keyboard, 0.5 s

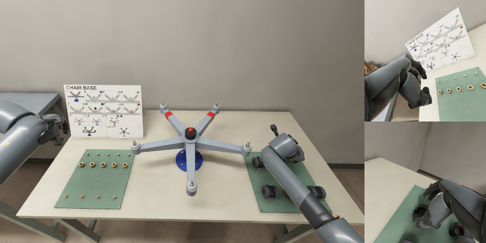R 466 631 445, 1 94 34, 100 0 -1, 63, tips 17 7 124, 27 87 125, 6 87 125, -13 40 67. L -438 455 401, 0 100 1, 34 1 -94, 10, tips 18 -28 108, 26 -65 109, 6 -43 75, -13 -41 67. Base. Head -10 43. Camera 716, 0 68 73, 100 0 0

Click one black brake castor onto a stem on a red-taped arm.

R> f39 w1 x1
